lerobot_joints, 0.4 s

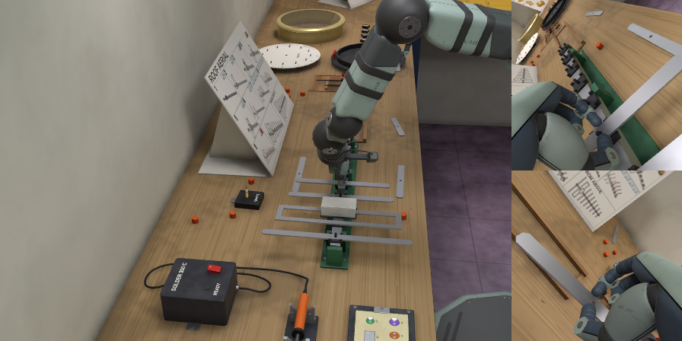R joints 139 22 -20 117 -24 8 -46, 480 -310 944, 0 0 -100, 95 32 0, 6, tips 15 26 90, 16 50 92, 5 38 53, -8 35 47. L joints 117 31 -8 96 -33 -27 -91, 441 268 856, -7 -4 -100, -28 96 -1, 6, tips 14 -26 90, 15 -50 92, 5 -38 53, -9 -36 47. Torso joints 766. Base. Camera 58 1465 1638, 39 -77 -51, -90 -42 -5
{"right_j1.pos": 139.1, "right_j2.pos": 21.7, "right_j3.pos": -19.9, "right_j4.pos": 116.7, "right_j5.pos": -24.4, "right_j6.pos": 7.8, "right_j7.pos": -45.9, "right_grip.pos": 7, "right_thumb_x.pos": 14.8, "right_thumb_y.pos": 25.8, "right_thumb_z.pos": 90.3, "right_index_x.pos": 15.7, "right_index_y.pos": 50.0, "right_index_z.pos": 91.5, "right_middle_x.pos": 5.5, "right_middle_y.pos": 37.9, "right_middle_z.pos": 53.4, "right_ring_x.pos": -8.4, "right_ring_y.pos": 35.5, "right_ring_z.pos": 47.4, "left_j1.pos": 117.0, "left_j2.pos": 31.4, "left_j3.pos": -8.0, "left_j4.pos": 95.9, "left_j5.pos": -33.2, "left_j6.pos": -27.3, "left_j7.pos": -90.5, "left_grip.pos": 7, "left_thumb_x.pos": 13.9, "left_thumb_y.pos": -25.6, "left_thumb_z.pos": 90.2, "left_index_x.pos": 15.1, "left_index_y.pos": -50.0, "left_index_z.pos": 91.7, "left_middle_x.pos": 5.2, "left_middle_y.pos": -38.4, "left_middle_z.pos": 52.5, "left_ring_x.pos": -8.6, "left_ring_y.pos": -35.8, "left_ring_z.pos": 46.8, "t1.pos": 766.3, "forward.pos": 0.0, "left.pos": 0.0, "turn_left.pos": 0.0}

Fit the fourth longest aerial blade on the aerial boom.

{"right_j1.pos": 139.0, "right_j2.pos": 21.7, "right_j3.pos": -19.8, "right_j4.pos": 116.6, "right_j5.pos": -24.4, "right_j6.pos": 7.7, "right_j7.pos": -45.8, "right_grip.pos": 0, "right_thumb_x.pos": 15.4, "right_thumb_y.pos": 30.8, "right_thumb_z.pos": 88.1, "right_index_x.pos": 16.3, "right_index_y.pos": 45.3, "right_index_z.pos": 89.3, "right_middle_x.pos": 5.5, "right_middle_y.pos": 37.9, "right_middle_z.pos": 53.3, "right_ring_x.pos": -8.3, "right_ring_y.pos": 35.5, "right_ring_z.pos": 47.4, "left_j1.pos": 116.6, "left_j2.pos": 31.4, "left_j3.pos": -7.9, "left_j4.pos": 95.6, "left_j5.pos": -33.3, "left_j6.pos": -27.2, "left_j7.pos": -90.6, "left_grip.pos": 0, "left_thumb_x.pos": 14.0, "left_thumb_y.pos": -29.5, "left_thumb_z.pos": 88.2, "left_index_x.pos": 16.3, "left_index_y.pos": -45.6, "left_index_z.pos": 89.4, "left_middle_x.pos": 5.2, "left_middle_y.pos": -38.4, "left_middle_z.pos": 52.4, "left_ring_x.pos": -8.5, "left_ring_y.pos": -35.3, "left_ring_z.pos": 47.1, "t1.pos": 766.2, "forward.pos": 0.0, "left.pos": 0.0, "turn_left.pos": 0.0}
